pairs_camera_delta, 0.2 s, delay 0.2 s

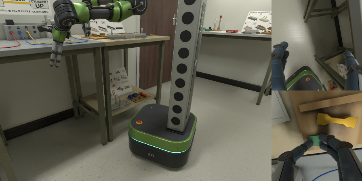R -399 -462 1335, -1 92 39, 62 31 -72, 13, tips 0 -17 146, 12 13 147, -12 13 147. L -383 -165 778, -42 77 48, -35 -63 69, 126, tips 0 75 145, 12 -74 147, -12 -74 147. Base. Camera 974, 1 -92 -39

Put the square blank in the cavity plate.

R: position x=+0 y=-16 z=-6 grip=-13 thumb thumb_x=+0 thumb_y=+13 thumb_z=-5 index index_x=+0 index_y=-10 index_z=-4 middle middle_x=+0 middle_y=-9 middle_z=-4 | L: position x=+0 y=+0 z=+0 rotation rx=+0.0 ry=+0.0 rz=+0.1 | base forward=+0 left=+0 turn_left=+0.0
